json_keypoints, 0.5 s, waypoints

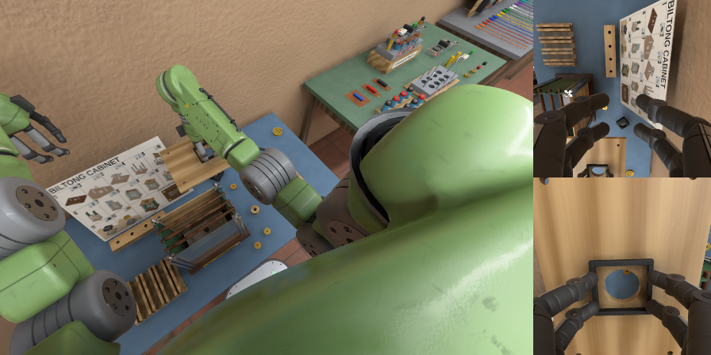R 566 -99 1081, 0 0 -100, -100 0 0, 52, tips 18 -33 146, 18 35 146, -18 35 146, -18 -36 146. L 643 230 1248, 0 0 -100, 100 -1 0, 28, tips 19 22 146, 18 -22 147, -18 -22 147, -18 22 147. Base. Camera 94 -34 1671, 39 -27 -88, -56 -83 0
{"right": {"points": [566.1, -98.7, 1200.7, 601.8, -98.7, 1080.6, 529.6, -98.7, 1080.8], "thumb": [18.2, -32.9, 145.8], "index": [18.4, 35.3, 146.3], "middle": [-18.4, 35.4, 146.4], "ring": [-18.4, -35.6, 146.3]}, "left": {"points": [643.0, 230.1, 1367.6, 666.8, 229.9, 1247.6, 619.2, 230.2, 1247.6], "thumb": [18.6, 21.9, 146.2], "index": [18.4, -21.7, 146.7], "middle": [-18.4, -21.7, 146.6], "ring": [-18.4, 21.6, 146.8]}, "base": [0.0, 0.0, 0.000]}

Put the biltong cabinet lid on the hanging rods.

{"right": {"points": [559.7, -98.6, 1204.4, 588.7, -99.2, 1084.5, 531.4, -99.2, 1084.3], "thumb": [18.2, -11.9, 139.8], "index": [18.4, 2.8, 136.2], "middle": [-18.4, 3.4, 136.4], "ring": [-18.4, -2.1, 135.8]}, "left": {"points": [636.6, 229.3, 1370.8, 660.8, 229.2, 1250.9, 613.1, 229.5, 1250.7], "thumb": [18.6, 22.0, 146.2], "index": [18.4, -21.8, 146.6], "middle": [-18.4, -21.8, 146.6], "ring": [-18.4, 21.7, 146.7]}, "base": [-100.7, -15.5, -0.002]}
